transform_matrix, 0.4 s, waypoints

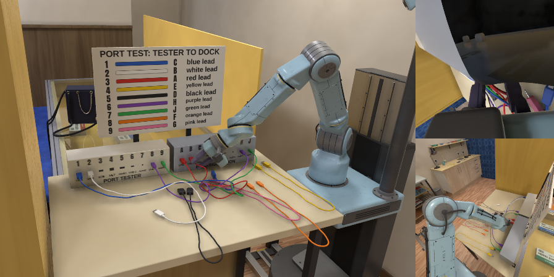R 615 -60 57, 72 -24 -65, -67 1 -74, 23. Base. Camera 1057 973 599, -39 -84 -38, -91 41 5
matrix: -0.185 -0.672 0.717 0.615 -0.970 0.007 -0.243 -0.060 0.158 -0.740 -0.653 0.057; gripper: 0.023
base: 0.000 0.000 0.000

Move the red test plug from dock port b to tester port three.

matrix: -0.232 -0.648 0.725 0.619 -0.952 0.000 -0.305 -0.071 0.198 -0.761 -0.617 0.061
